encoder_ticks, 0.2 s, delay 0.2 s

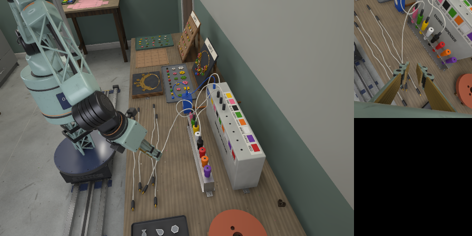R joints 14 53 78 33 55 49, 957 -82 147, 8 44 -90, 99 8 13, 26. Torso joints 140. Camera 1434 -450 844, -51 55 -66, 77 63 -7
2211,2648,2940,2419,2677,2608,26,140

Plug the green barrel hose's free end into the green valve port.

2159,2668,2891,2053,2608,2791,26,140
